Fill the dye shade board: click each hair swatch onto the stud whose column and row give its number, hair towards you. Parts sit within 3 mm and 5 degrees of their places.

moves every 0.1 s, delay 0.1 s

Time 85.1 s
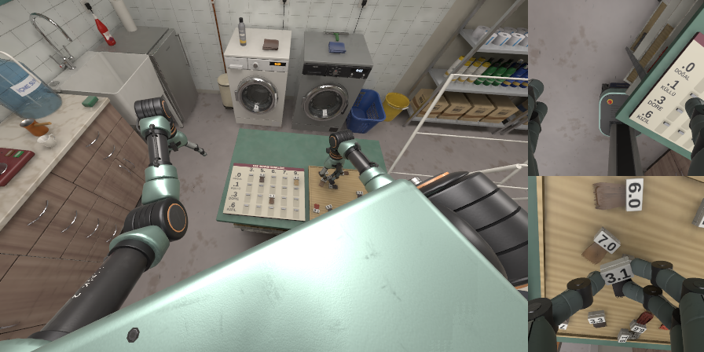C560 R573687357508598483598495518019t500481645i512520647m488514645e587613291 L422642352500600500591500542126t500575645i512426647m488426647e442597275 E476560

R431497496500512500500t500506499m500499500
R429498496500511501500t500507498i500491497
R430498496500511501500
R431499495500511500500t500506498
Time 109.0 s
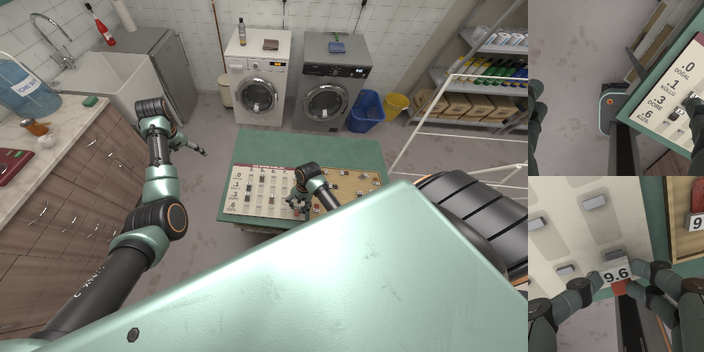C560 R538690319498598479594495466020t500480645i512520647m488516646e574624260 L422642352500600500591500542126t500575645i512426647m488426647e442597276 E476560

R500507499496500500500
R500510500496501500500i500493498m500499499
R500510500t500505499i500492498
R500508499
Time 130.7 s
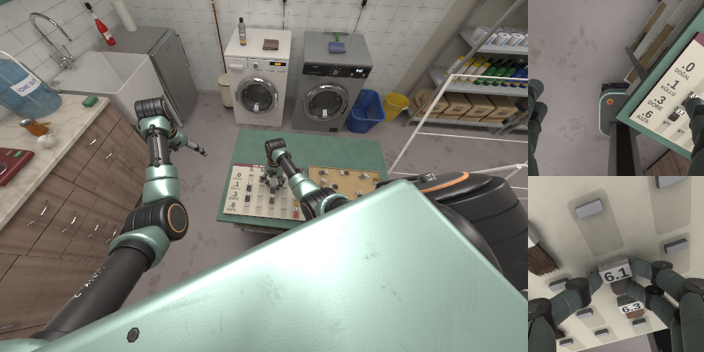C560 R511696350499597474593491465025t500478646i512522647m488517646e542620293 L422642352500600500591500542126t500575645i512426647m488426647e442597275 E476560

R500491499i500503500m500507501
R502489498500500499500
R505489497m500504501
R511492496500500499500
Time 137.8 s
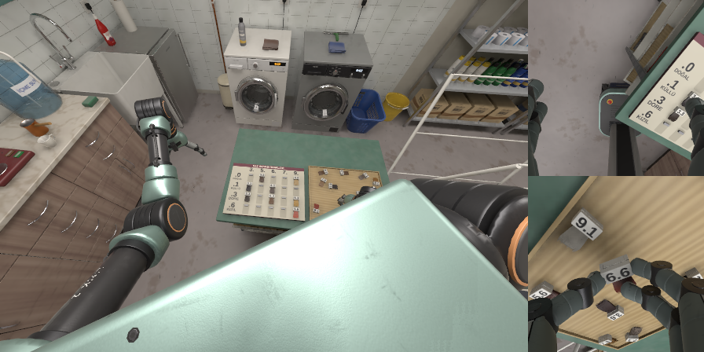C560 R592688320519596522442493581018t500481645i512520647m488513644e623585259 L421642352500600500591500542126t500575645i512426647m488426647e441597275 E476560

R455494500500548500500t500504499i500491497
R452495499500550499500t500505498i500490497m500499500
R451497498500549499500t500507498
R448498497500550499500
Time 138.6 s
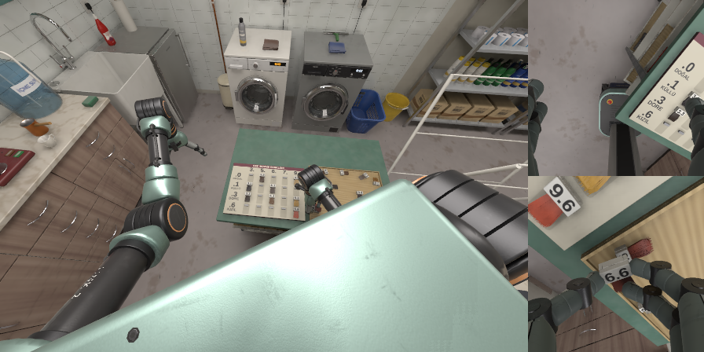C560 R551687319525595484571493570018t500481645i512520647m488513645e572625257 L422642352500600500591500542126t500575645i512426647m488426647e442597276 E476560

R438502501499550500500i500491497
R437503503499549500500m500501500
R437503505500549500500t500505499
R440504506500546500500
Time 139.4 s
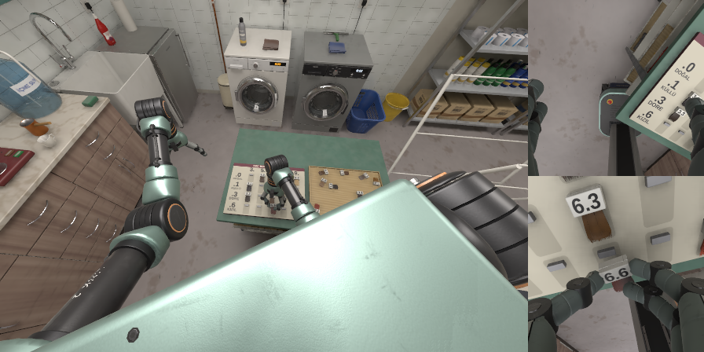C560 R510690322498595469595492469019t500480645i512520647m488514645e545627267 L422643352500600500591500542126t500575645i512426647m488426647e442597275 E476560

hold
R501499499501500501500
Rt500504499m500501501
R500499499i500493498
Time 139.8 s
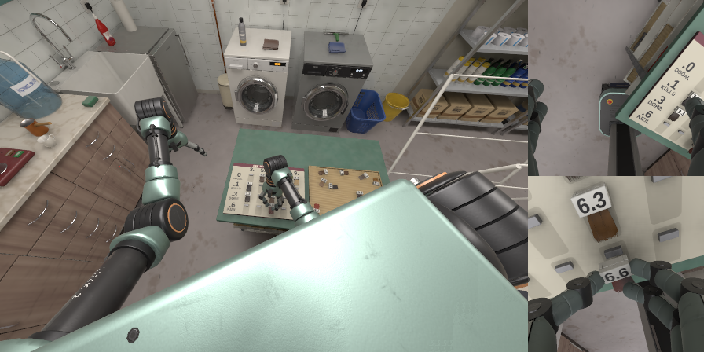C560 R508690322496595469594493466019t500481645i512520647m488514645e544627268 L422642352500600500591500542126t500575645i512426647m488426647e442597275 E476560

R500501500499501499500
R500506501496503498500t500504499m500501500
R500509501496503498500t500503499i500494498
R500510500m500501500
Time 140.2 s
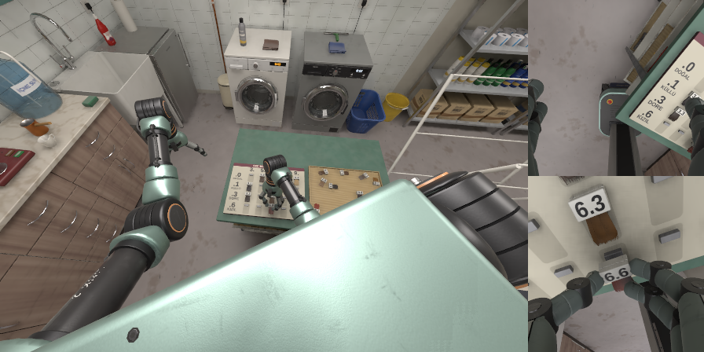C560 R508692322497594466593490464020t500480646i512520647m488515645e544626271 L422642352500600500591500542126t500575645i512426647m488426647e442597276 E476560

R500508499
R501507498
R500504498i500493498
R500502499t500504498
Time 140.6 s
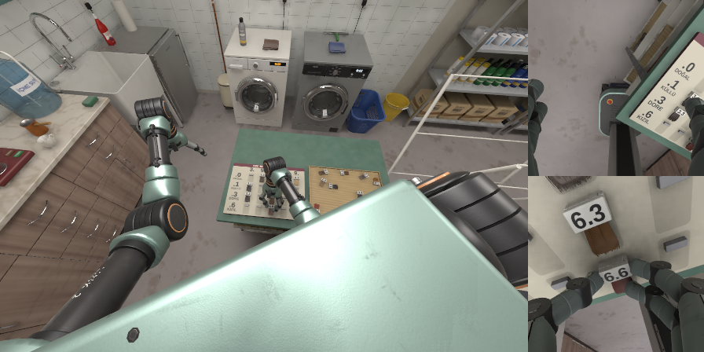C560 R508696322497594465593489464020t500480646i512520647m488516645e544626271 L422642352500600500591500542126t500575645i512426647m488426647e442597275 E476560

Rt500505498m500499500
Ri500492498
R500499499t500506499i500491498m500498500
Rt500503499i500495499m500499500
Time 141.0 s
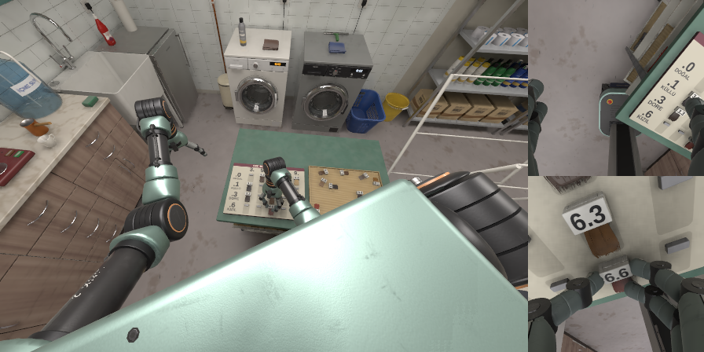C560 R508696322497594466593490464020t500480645i512520647m488515645e544626271 L422642352500600500591500542126t500575645i512426647m488426647e442597275 E476560

R500498499t500499500i500500499m500501500
Rt500498500i500501500m500503500
R500498499t500497500i500503500m500505500
R500496499t500496500i500504500m500505500
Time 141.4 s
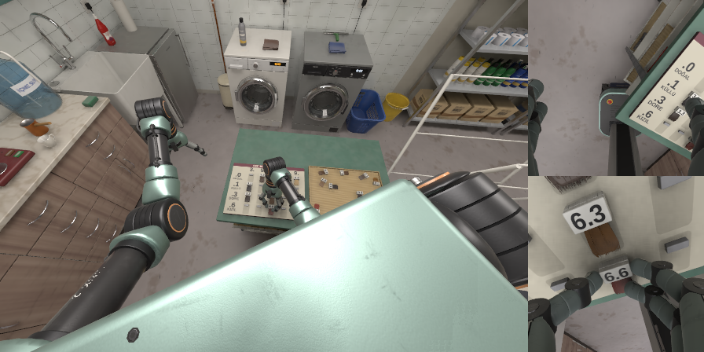C560 R508696322497594466593490464023t500478645i512521647m488516645e544626271 L422642352500600500591500542126t500575645i512426647m488426647e442597275 E476560

R500492499t500496500i500504500m500505500
R501490498m500505501
R503489498499500499500m500505501
R508491497t500499500
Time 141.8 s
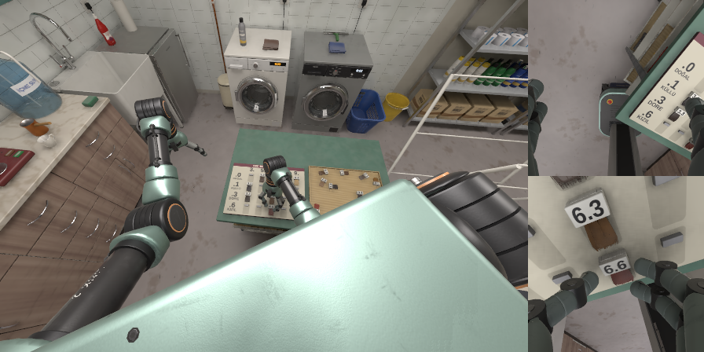C560 R509692322497594465593489464032t500475645i512525647m488522646e544626271 L422642352500600500591500542126t500575645i512426647m488426647e442597275 E476560

R513494497500500498500
R515498495
R513502496500500498500m500501500
R508506497
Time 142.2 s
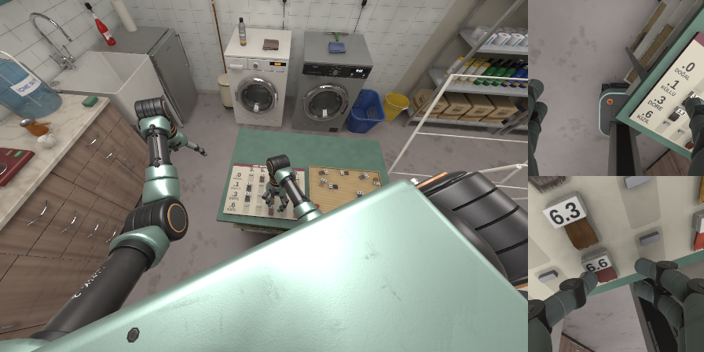C560 R514691321499594465592487464033t500474645i512525647m488524646e547627269 L422642352500600500591500542126t500575645i512426647m488426647e442597275 E476560

R502509499
R498509499
R499511499t500498501
R501512498t500496502
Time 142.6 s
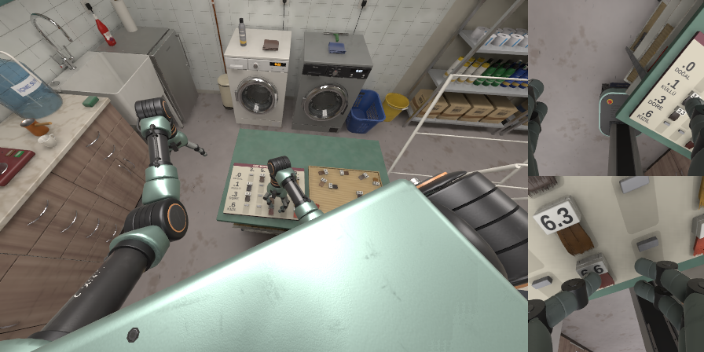C560 R514693322499594466592488464029t500479643i512525647m488525646e548627271 L422643352500600500591500542126t500575645i512426647m488426647e442597276 E476560

Rt500493503
Rt500490504
Rt500488505
Rt500487505
R504506498t500486505
R504499498t500484505
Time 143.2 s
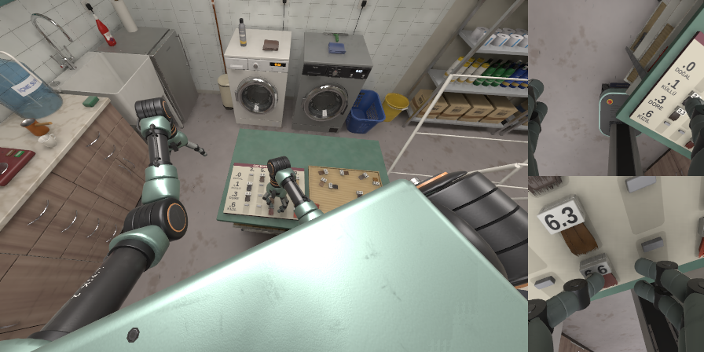C560 R513694322498594466593489464027t500480643i512525647m488525646e547627271 L422643352500600500591500542126t500575645i512426647m488426647e442597277 E476560

R506494499499499498500t500484505
R507490501500497499500t500485504
R517488505502492501500
R532489510503485503500t500505499
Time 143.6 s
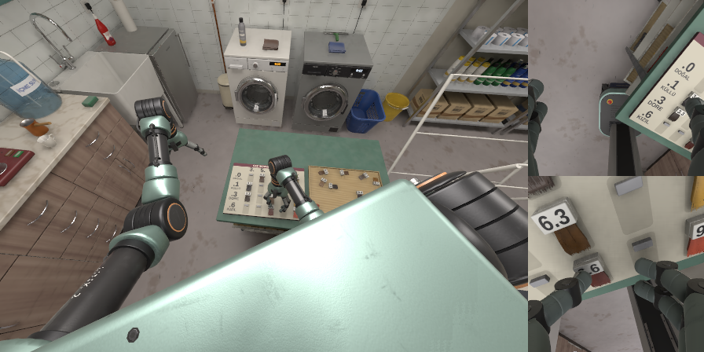C560 R516691322500594466594488467043t500464648i512525647m488525646e550627269 L422642352500600500591500542126t500575645i512426647m488426647e442597275 E476560

R548492515504477504500t500509497
R559494520505472505500t500510497
R564495523505469505500
R567495524505467504500
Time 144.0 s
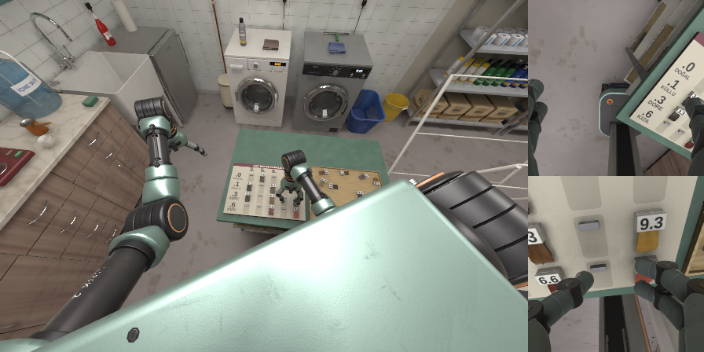C560 R536688329505596473600495499036t500472646i512525647m488525646e569625273 L422642352500600500591500542126t500575645i512426647m488426647e442597276 E476560

R565496524505468503500t500501500
R565496524505467502500
R565497523504467501500
R564498522504468500500
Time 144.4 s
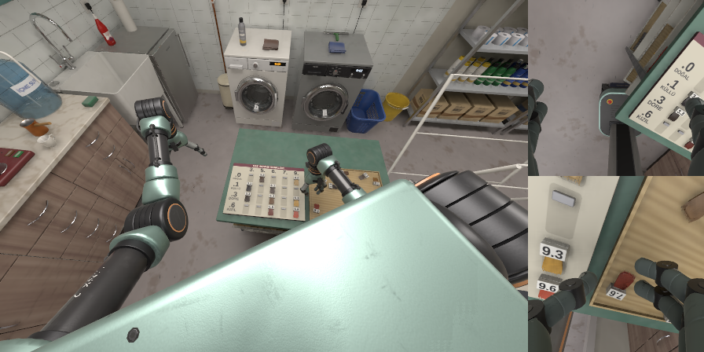C560 R564687340511598483589497545034t500474645i512525647m488525646e591616278 L422642352500600500591500542126t500575645i512426647m488426647e442597275 E476560

R564499523503468500500
R565499524503467499500
R564500523502467498500
R565500523502466497500
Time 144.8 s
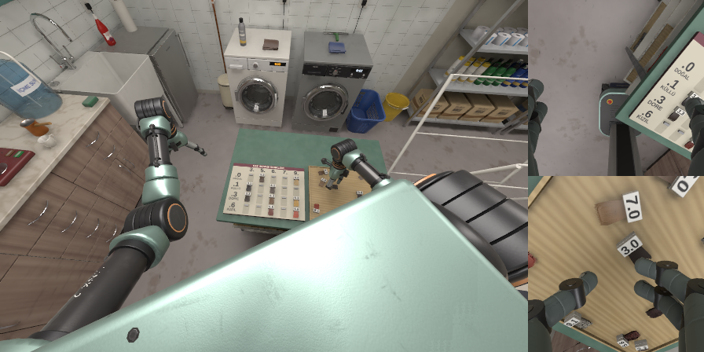C560 R590687351517598493560495580034t500474645i512525647m488525646e605605282 L422642352500600500591500542126t500575645i512426647m488426647e441597275 E476560

R564501523501467496500
R564502523501468495500
R561502522500469495500
R558503520500470494500
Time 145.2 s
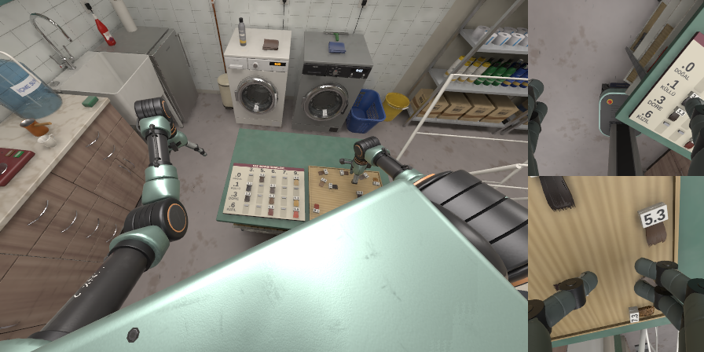C560 R618688362523597504517492598034t500474645i512525647m488525646e609598287 L422642352500600500591500542126t500575645i512426647m488426647e441597275 E476560

R547504516500476495500
R531503511500483496500
R516502505500491497500
R505501501500496498500
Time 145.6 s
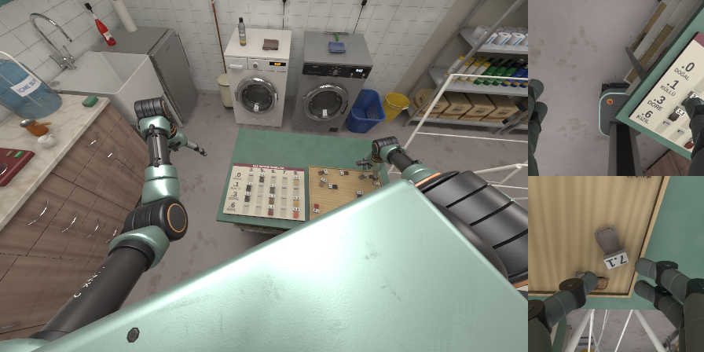C560 R635690368527596511486493599034t500474645i512525647m488525646e607597292 L421642352500600500591500542126t500575645i512426647m488426647e441597275 E476560

hold
hold
R499498498
R499502498t500502500i500497499m500499500
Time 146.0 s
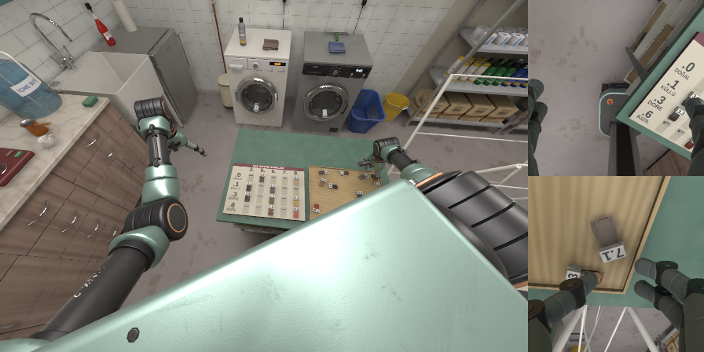C560 R636690369528595511484493598034t500474645i512525647m488525646e607598292 L421642352500600500591500542126t500575645i512426647m488426647e441597275 E476560

R499508498501500501500t500505498i500495498m500496499
R498514499t500502500i500498499m500499500
R499515499t500499500
R499513498t500498501i500502501
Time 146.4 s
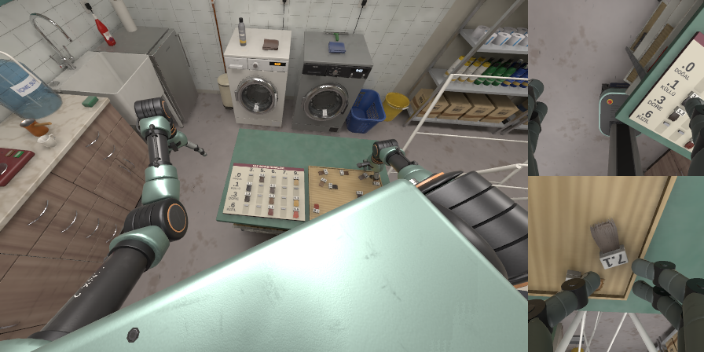C560 R636695369526596512484492598028t500477645i512522646m488523646e603600294 L421642352500600500591500542126t500575645i512426647m488426647e441597275 E476560

R499509498
R499504498
R499501499
hold
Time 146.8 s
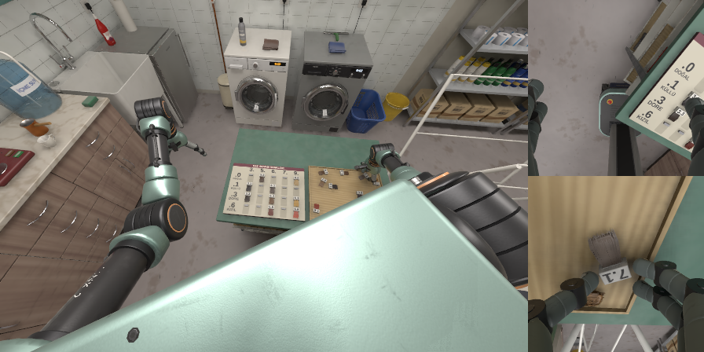C560 R636698369527596512484492598031t500475645i512524647m488523646e601602295 L422642352500600500591500542126t500575645i512426647m488426647e441597275 E476560

hold
R500498498
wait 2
R500497498
hold
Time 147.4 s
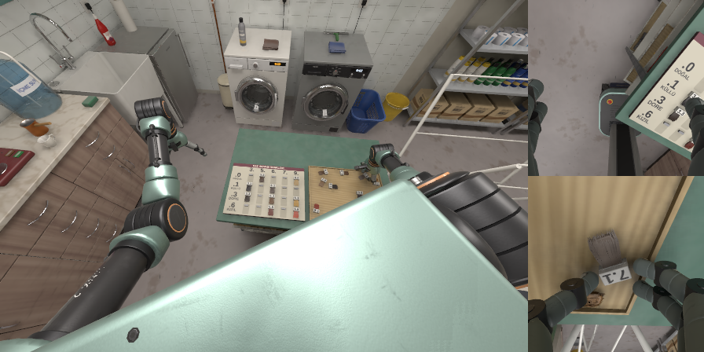C560 R636699369527596512484492598031t500475645i512524647m488523646e601602295 L422642352500600500591500542126t500575645i512426647m488426647e441597275 E476560

hold
hold
Rt500505500i500495500m500496500
hold
Ri500495500m500496500
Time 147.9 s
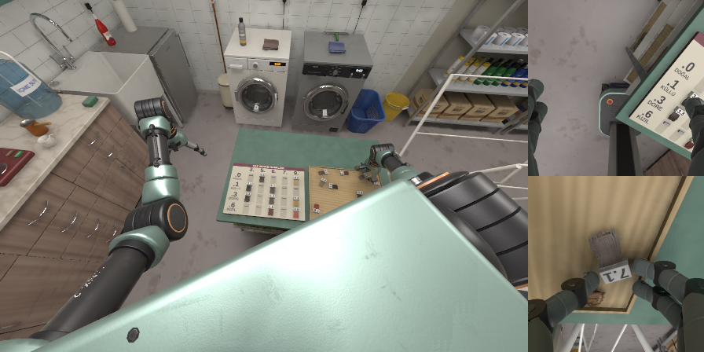C560 R636698369527596512484492598026t500478645i512521647m488521646e601602295 L422642352500600500591500542126t500575645i512426647m488426647e441597275 E476560

Ri500498500m500499500
Rt500508498i500494498m500495499
Rt500514495i500489496m500491497
R500493499m500491497
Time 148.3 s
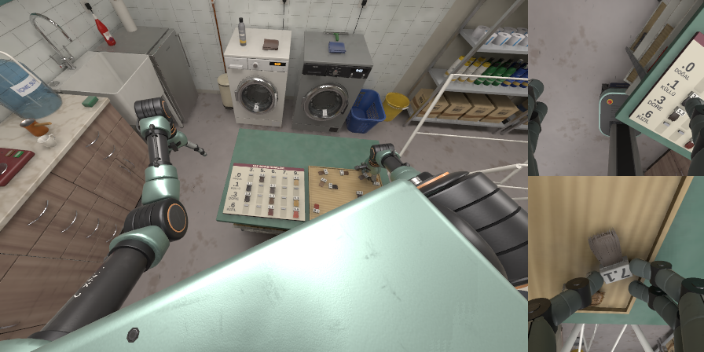C560 R636698369527596512484492598020t500482645i512520647m488516645e601602295 L422642352500600500591500542126t500575645i512426647m488426647e441597275 E476560

R500483499i500487496m500493498
R497477498500499500500t500508498i500488497m500498500
R492477496500498500500t500506498i500489497m500501501
R480482495500495500500t500504499i500490497
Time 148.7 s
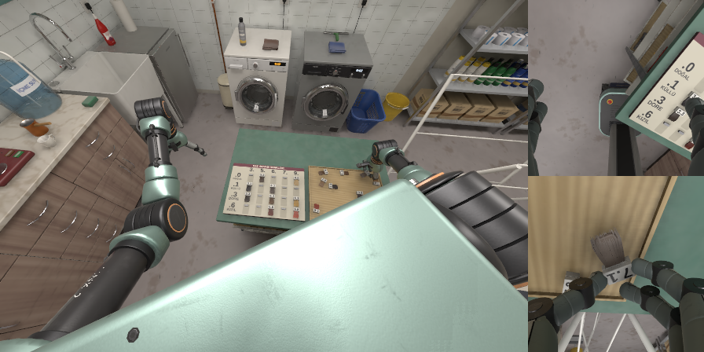C560 R635691368527596512483492598016t500483645i512522647m488511644e607598291 L421642352500600500591500542126t500575645i512426647m488426647e441597275 E476560

R463487494500490500500t500502499i500491497m500503501
R446491491500485500500t500501500i500492498m500504501
R435493489500481501500i500493498m500504501
R427494487499479501500
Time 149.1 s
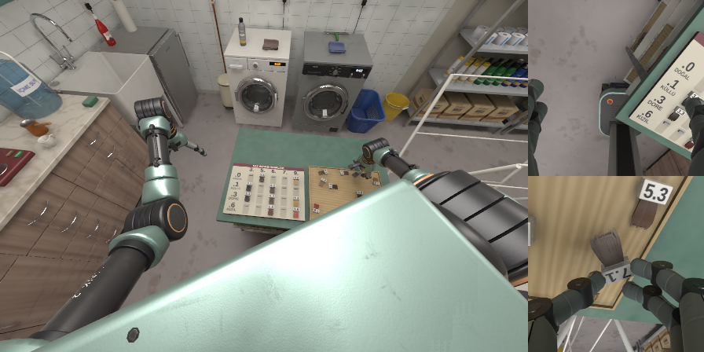C560 R618687366525595516467492594019t500481645i512521647m488514645e611597286 L421642352500600500591500542126t500575645i512426647m488426647e441597275 E476560

R427495487499479501500
R424497487499479501500
R425498487500479500500
R423499487500478500500
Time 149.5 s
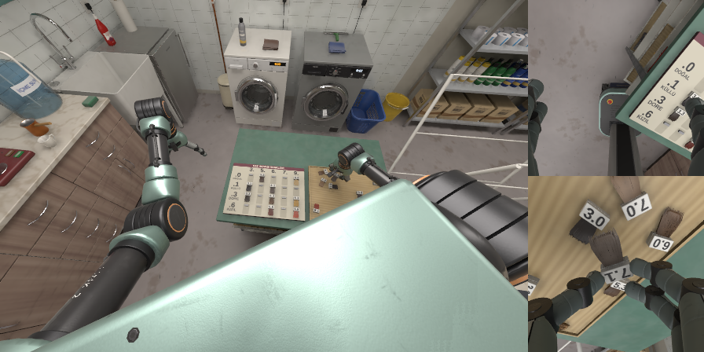C560 R584686361517596523438493578020t500481646i512520647m488516645e603608276 L422642352500600500591500542126t500575645i512426647m488426647e441597275 E476560

R424500486500478501500
R424501486500479501500
R424502485500479500500
R427503485500480500500
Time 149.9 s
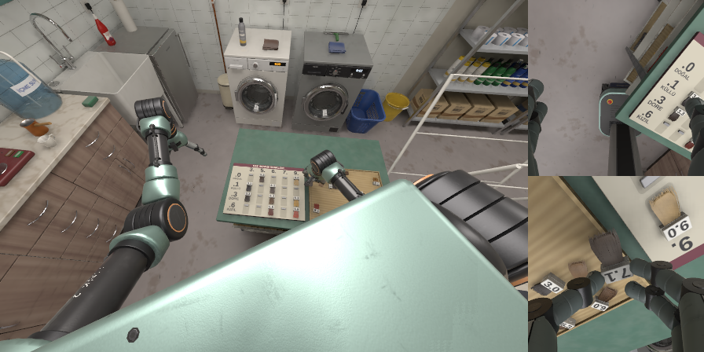C560 R552687355509596527417493555020t500481646i512520647m488516645e582622268 L422642352500600500591500542126t500575645i512426647m488426647e442597275 E476560

R431505486499481500500
R444505488499484500500
R462505491500489501500
R479503495501494501500
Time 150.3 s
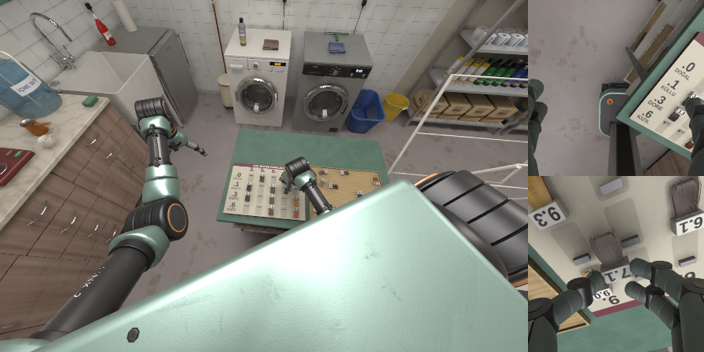C560 R529689350503596527407493535020t500481646i512520647m488516645e561627262 L422643352500600500591500542126t500575645i512426647m488426647e442597276 E476560

R493501497
hold
hold
hold
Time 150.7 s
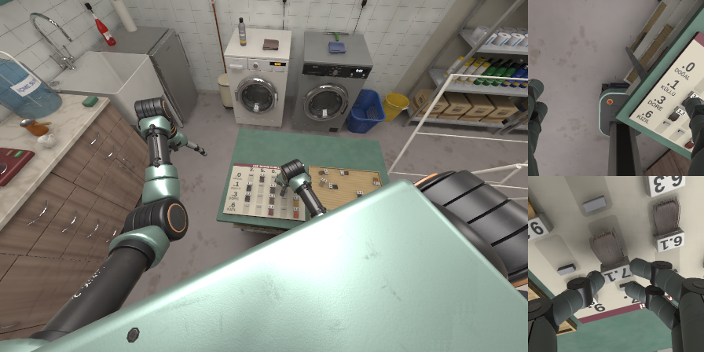C560 R527690350502596528406492533020t500481646i512520647m488516645e559627261 L422642352500600500591500542126t500575645i512426647m488426647e442597275 E476560

hold
hold
R499500500
hold
R500500499
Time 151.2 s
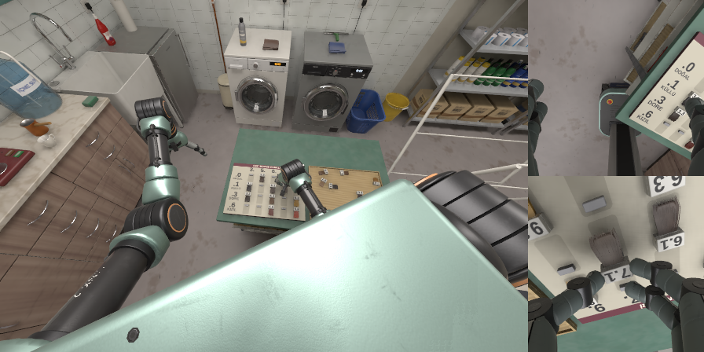C560 R527690350502596528406492534020t500481646i512520647m488516645e559627261 L422642352500600500591500542126t500575645i512426647m488426647e442597276 E476560

hold
hold
R500503499499501499500
R500508499498503499500
R500509499
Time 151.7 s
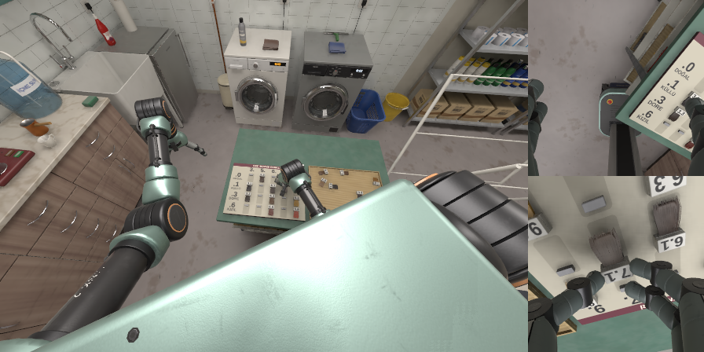C560 R527691350503596527406493535020t500481646i512520647m488516645e558627262 L422642352500600500591500542126t500575645i512426647m488426647e442597276 E476560

R500508499
R500506499
R500506499
hold
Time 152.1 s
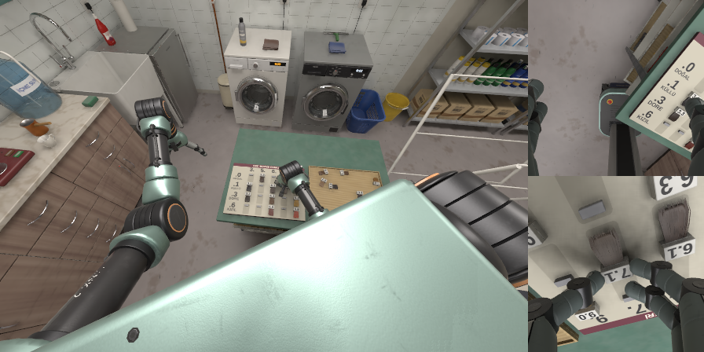C560 R527695350504596526407494536020t500481646i512520647m488516645e558627263 L422642352500600500591500542126t500575645i512426647m488426647e442597275 E476560

hold
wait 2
Rt500502499i500497499
R500498499t500500501i500499500
Rt500498500i500502500m500502500
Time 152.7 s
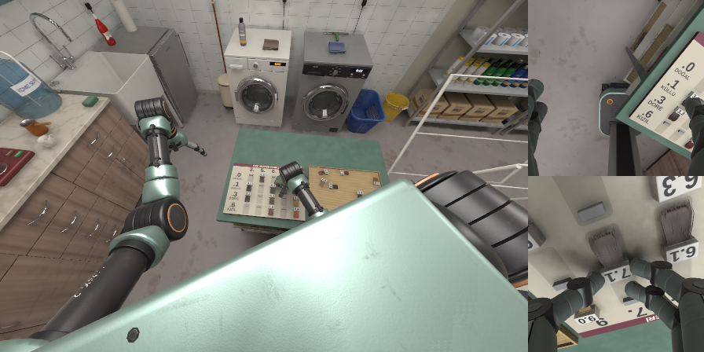C560 R527695350504596526407494536020t500481646i512520647m488516645e558627263 L422643352500600500591500542126t500575645i512426647m488426647e442597276 E476560

R500497499t500497500i500503500m500503500
R500494499t500496499i500504500m500505500
R500491499t500495500i500504500m500506501
R498490500t500496500i500502500m500506501
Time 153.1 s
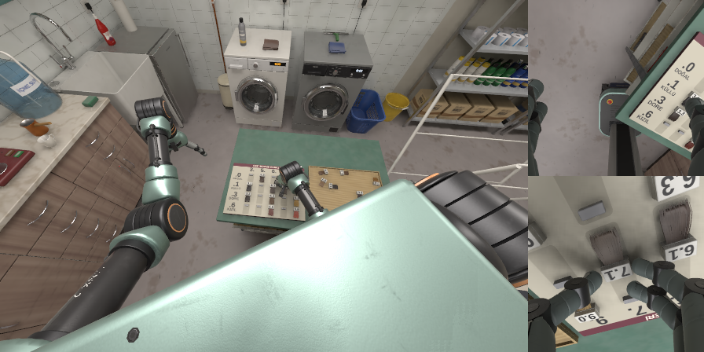C560 R527694350504596526407494536027t500477646i512524647m488519645e558627263 L422642352500600500591500542126t500575645i512426647m488426647e442597275 E476560

R495491501500500501500
R490493503500500503500
R486496504501500504500m500502500
R487500503501500503500
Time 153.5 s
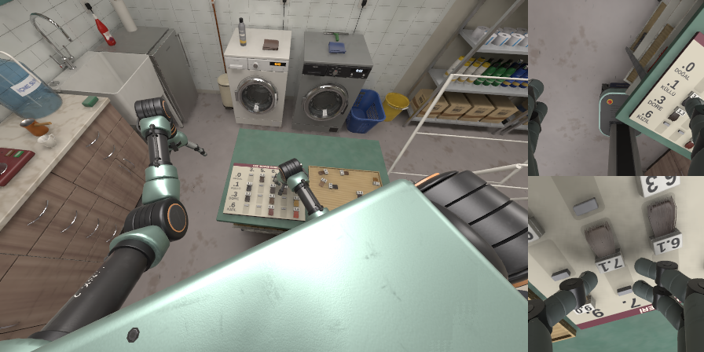C560 R524691351501597526407491536033t500474646i512525647m488524646e556627264 L422642352500600500591500542126t500575645i512426647m488426647e442597276 E476560

R491504502500500502500
R496507501
R500509499
R502511498
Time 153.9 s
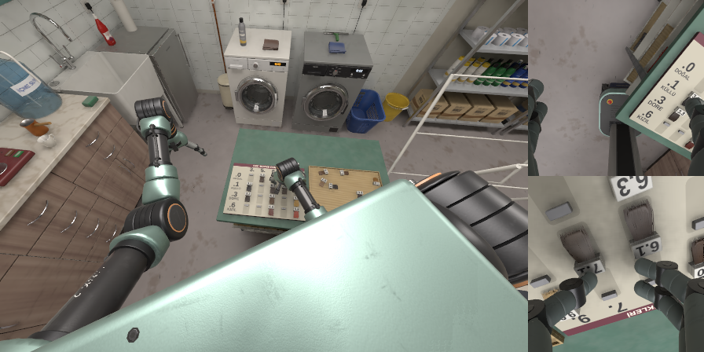C560 R521693353499596527407489536034t500474645i512525647m488525646e555627265 L422642352500600500591500542126t500575645i512426647m488426647e442597276 E476560

R502513498
hold
R500511499t500497502
Rt500496503
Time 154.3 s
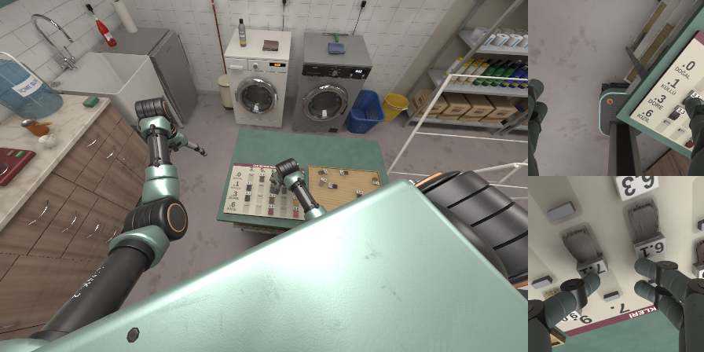C560 R522693354500596527407490536031t500477644i512525647m488525646e554627267 L422642353500600500591500542126t500575645i512426647m488426647e441597277 E476560

R500511499500500502500t500495503
hold
Rt500495503
R500510499t500494503
R500505499t500494504
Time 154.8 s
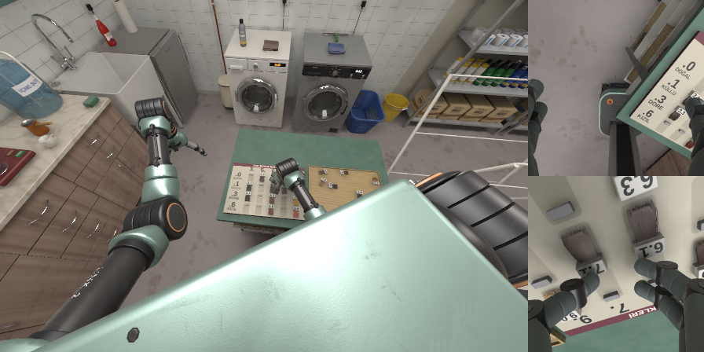C560 R522693354500596527407490536032t500476644i512525647m488525646e554627267 L422642353500600500591500542126t500575645i512426647m488426647e442597277 E476560

R501499499
R504494498500498501500t500494503
R510490498500494500500
R521488498498486498500t500499500
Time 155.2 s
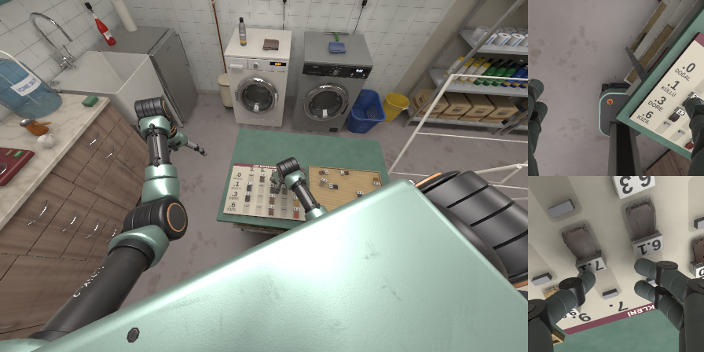C560 R523691352499597526406490533038t500470648i512525647m488525646e557627264 L422643352500600500591500542126t500575645i512426647m488426647e442597275 E476560

R532489499497479495500t500503498
R542492499496472493500t500504498
R548494500494467493500
R551495501494464493500
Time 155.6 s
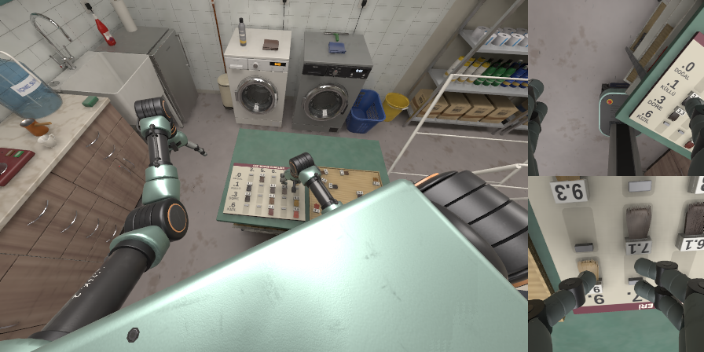C560 R539688353499598520400500496035t500473646i512525647m488525646e574624269 L422642352500600500591500542126t500575645i512426647m488426647e442597276 E476560

R550497500494464494500
R551498500494464494500
R550499500494465495500
R550501499494464496500
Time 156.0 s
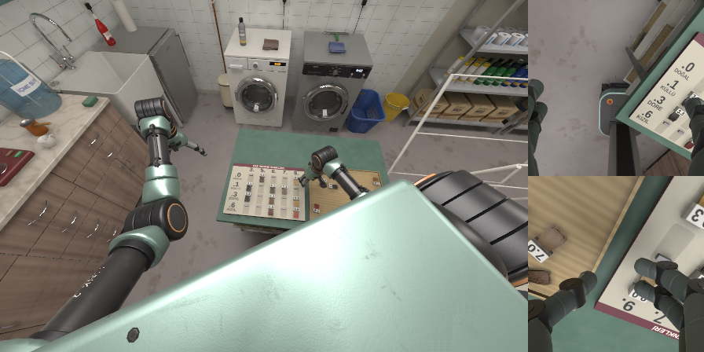C560 R557687353499599511412505452034t500473646i512525647m488525646e589618273 L422642352500600500591500542126t500575645i512426647m488426647e442597275 E476560

R549502499494464497500
R547504499494466498500
R541505500495470499500
R530505500497478499500
